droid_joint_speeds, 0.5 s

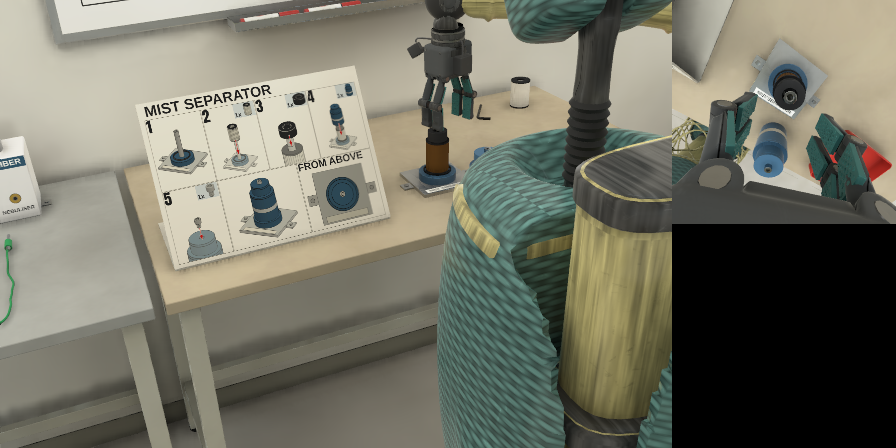R joints 117 45 82 111 112 94 -132, 650 -145 154, -1 0 -100, 31 -95 0, 72. Torso joints 420. Base. Camera -585 515 700, 83 -27 -49, -35 -94 -6

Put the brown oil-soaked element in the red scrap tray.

[-0.12, -0.05, -0.08, -0.03, -0.13, -0.12, -0.08, 0.36, 0.000, 0.000, 0.000, 0.000]
